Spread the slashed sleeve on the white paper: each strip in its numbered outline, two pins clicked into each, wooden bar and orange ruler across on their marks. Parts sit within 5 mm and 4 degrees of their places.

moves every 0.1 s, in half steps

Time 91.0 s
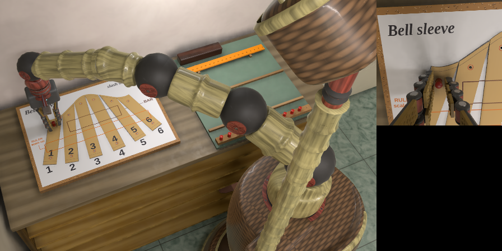C555 R396813470500600500591500541019e489709433

R503484501
R504470500
R509446500
R518430500
R546424503
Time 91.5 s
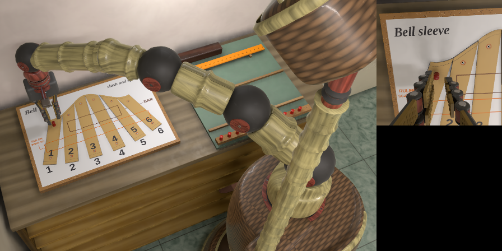C555 R398802470500600501591500541019e492703433

R578432505
R602448509
R611464510
R617482509
R617488509
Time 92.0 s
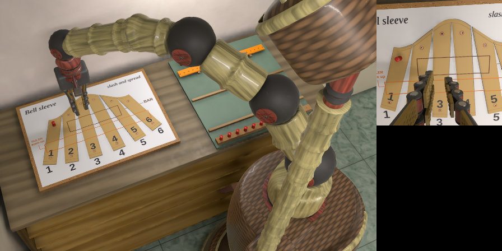C555 R425793472499600500591501541019e509678432

R617494509
R615496510
R618498511
R618496511
R618496511
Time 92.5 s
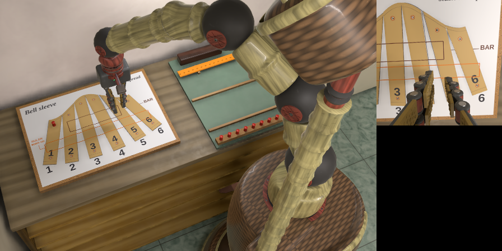C555 R455792475499600500591501541019e528664430

R615496510
R615496510
R615496510
R618498511
R618498511
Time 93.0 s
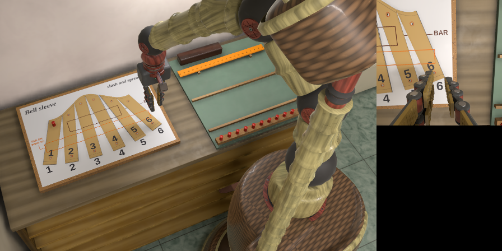C555 R485792477499600500591501541019e546655428

R618496511
R616496511
R616496511
R616498511
R618498511
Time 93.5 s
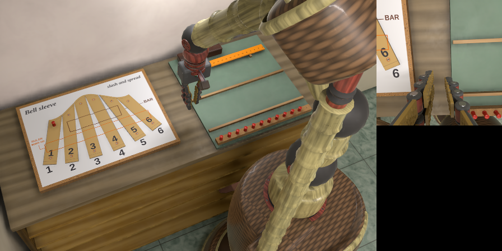C555 R515792480499600500591501541019e562649424

R618496511
R616496511
R616498511
R618498511
R619496512
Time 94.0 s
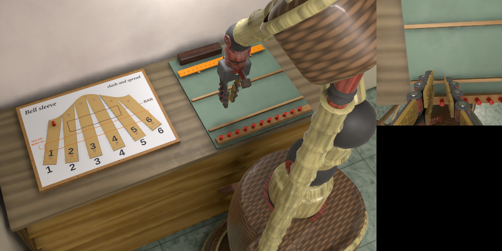C555 R545792482499600500591501541019e575646419

R617496513
R617498513
R618498511
R618500511
R618502511
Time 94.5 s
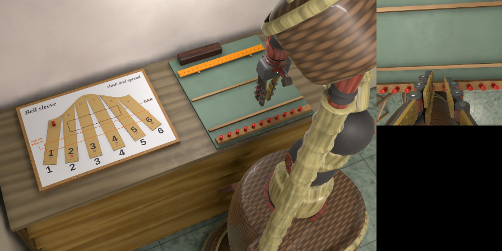C555 R575793485498600500591502541019e584645416

R616506511
R614512512
R612518511
R597524509
R579526507
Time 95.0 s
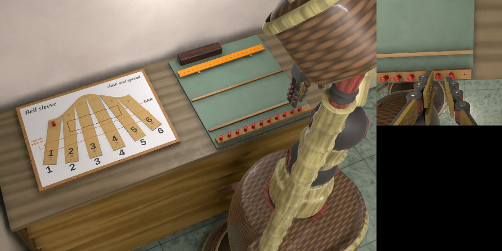C555 R602798487498600500591502541019e591647422

R554522506
R534516506
R517508503
hold
hold
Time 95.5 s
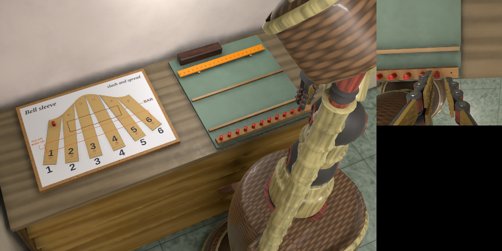C555 R608801488499600500591501541019e594649427

hold
hold
hold
R497496499
R496496497
hold
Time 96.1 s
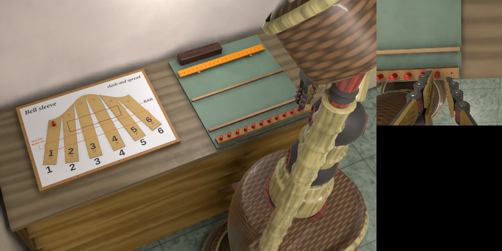C555 R608801488500600500591501541019e594649427

hold
hold
R497506499
R493514499
R495522498
R497526499
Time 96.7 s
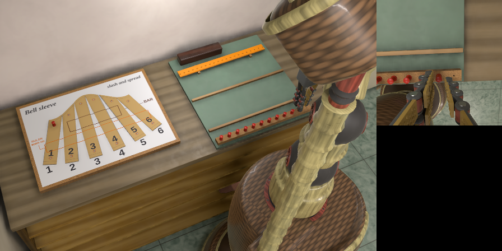C555 R607805488500600500591501541019e594650429

R499526498
R501524497
R501516497502500499500
R501508497
R498500496
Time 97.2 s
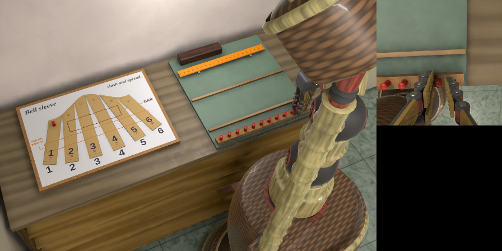C555 R607810488500600500591500541019e595653433

hold
hold
R500498500500500500481
hold
hold
R501496497
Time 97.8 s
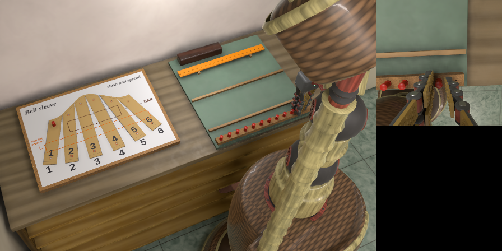C555 R607810488500600500591500541019e595653434

hold
hold
hold
hold
hold
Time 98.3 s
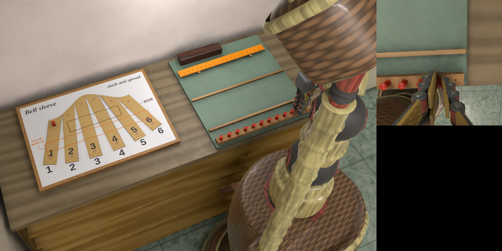C555 R607810488500600500591500541009e595653434

hold
hold
hold
R499484498
R498468496
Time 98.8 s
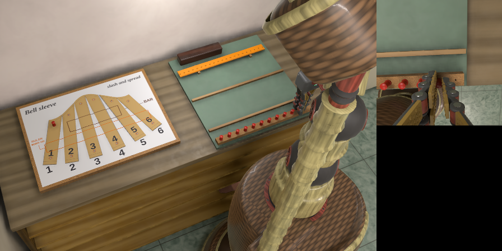C555 R607810488500600500591500541008e595652433

R491448495
R479438492
R447436485
R416446478
R397460474
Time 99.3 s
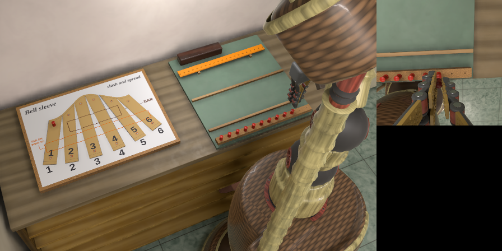C555 R597796486501600501591499540008e589646419

R390476473
R387488472
R386494470
R386496470
R386496470
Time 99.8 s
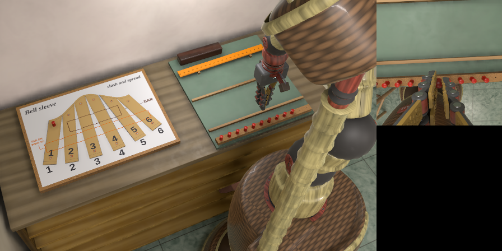C555 R568792479502600501591498541008e583644412

R386498470
R386498470
R384500471
R384498471
R386498470
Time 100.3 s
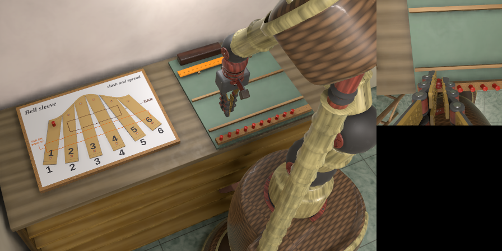C555 R539792471502600501591498541008e575645413

R387498472
R387500472
R386500470
R386498470
R387498472
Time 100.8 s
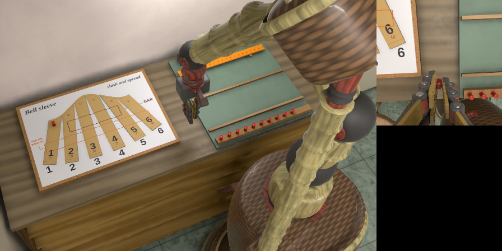C555 R509792464502600501591498541008e563647416

R387498472
R387498472
R387498472
R387500472
R387500472
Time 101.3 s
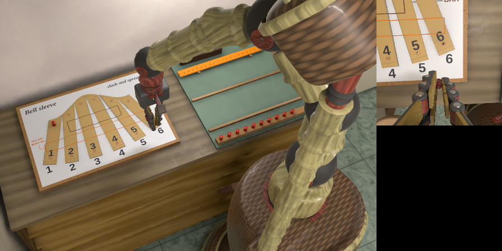C555 R480792457502600501591498541008e546652418

R387498472
R388498473
R388498473
R388498473
R389498471
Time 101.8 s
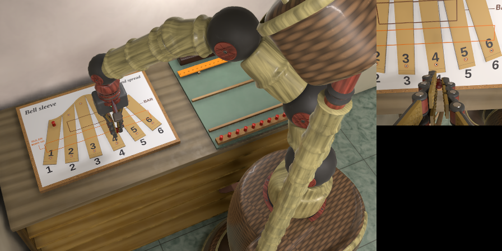C555 R450792450502600501591498541008e528660419

R387500472
R390502473
R390506473
R390510473
R392520474
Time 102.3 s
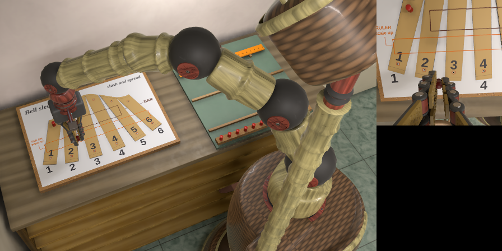C555 R421794443502600501591498541008e509674417

R398526475
R415532478
R432534483500500504500
R457530489
R475520494
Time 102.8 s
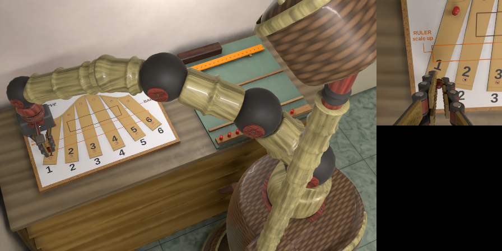C555 R400803437501600501591499541008e494691416

R490510498
hold
hold
hold
hold
hold
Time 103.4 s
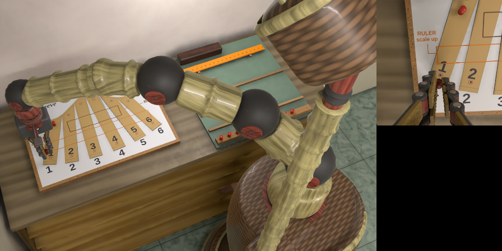C555 R398804437500600501591500541008e493693416

R504496500
hold
hold
hold
R505504502
R506512504
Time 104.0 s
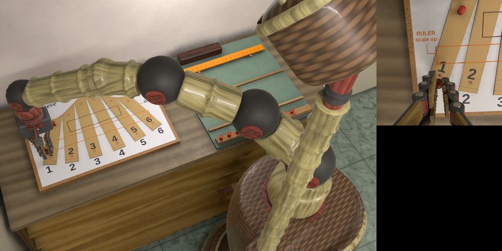C555 R398805438500600501591500541008e493693416

R505518502
R503516501
R502512499
R504508498
R504510498
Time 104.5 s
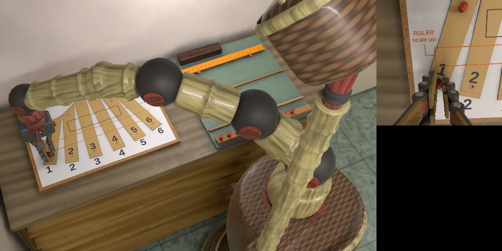C555 R399810438500600501591500541008e492695417

R504512500
R504512500
R506514499
R508516498
R510518498
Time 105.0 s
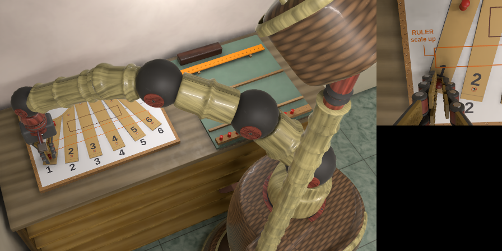C555 R399812438499600501591501541008e492696417

R510516498
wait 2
R506504499
R504498500499500498511
R503498501
hold
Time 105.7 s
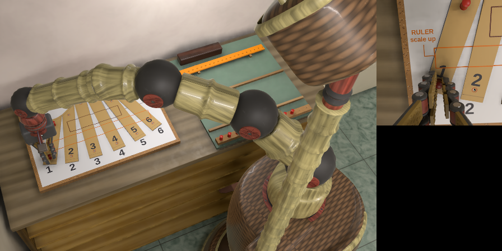C555 R399813438499600501591500541009e492696417

hold
hold
hold
R504494498
R504484498
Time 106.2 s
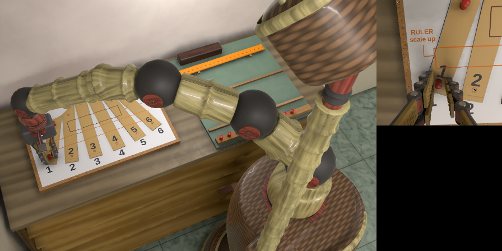C555 R399813438500600500591500541019e492697417

R504468500
R505446502
R515432504
R542426509
R572432517
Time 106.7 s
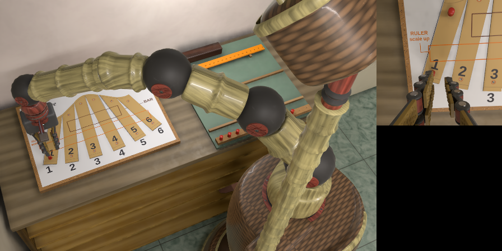C555 R404799439499600501591500541019e497687416

R594446522
R604464524499500498500
R611480525
R612488527
R612494527
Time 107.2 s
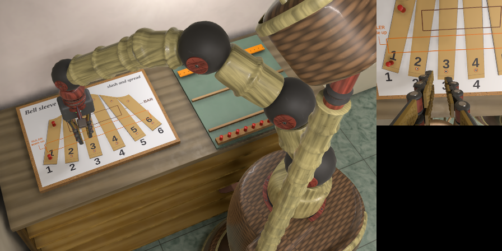C555 R432792445499600500591501541019e516668418

R612496527
R612496527
R612496527
R611498525
R611498525
